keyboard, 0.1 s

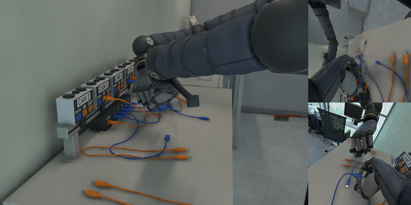R 19 303 866, 32 94 -13, -23 -5 -97, 4, tips 19 33 106, 18 59 108, 7 44 65, -10 42 58, -21 41 53. L 13 271 794, -42 79 44, -63 9 -77, 12, tips 17 -28 107, 18 -66 108, 6 -44 74, -10 -40 66, -22 -39 60. Base. Camera 397, 0 31 95, 100 -1 0

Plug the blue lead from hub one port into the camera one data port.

R> a5 f1 s3 e7 x3 ring 1 -1 1 L> d3 f2 w7 i1 e2 j1 x1
